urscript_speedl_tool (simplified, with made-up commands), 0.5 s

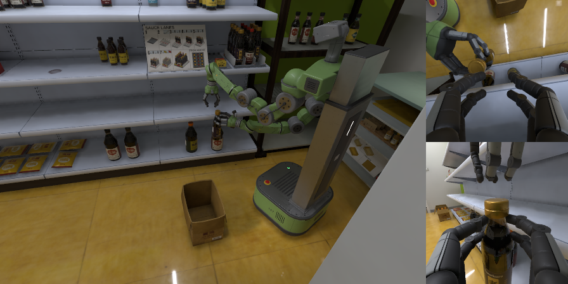R 59 865 1447, -89 0 46, 46 0 89, 24, tips 18 -19 144, 18 20 145, -18 32 146, -18 -31 146. L 9 770 1466, 0 100 2, -100 0 -2, 39, tips 19 27 146, 18 -28 147, -18 -28 146, -18 27 147. Base. Camera 1489, 2 60 80, 100 -3 0

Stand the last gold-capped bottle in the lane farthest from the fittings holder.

right: speedl(in_tool([0.160, 0.091, -0.114, -0.17, -0.01, 0.00]), a=5)
right: rq_move(237)
right: set_thumb([0.000, 0.000, 0.000])
right: set_index([0.000, 0.000, 0.000])
right: set_middle([0.000, 0.000, 0.000])
right: set_ring([0.000, 0.000, 0.000])
left: speedl(in_tool([0.043, 0.105, -0.104, -0.10, -0.29, -0.25]), a=5)
left: rq_move(177)
left: set_thumb([0.000, 0.000, 0.000])
left: set_index([0.000, 0.000, 0.000])
left: set_middle([0.000, 0.000, 0.000])
left: set_ring([0.000, 0.000, 0.000])
set_base([0.000, 0.000, 0.000])
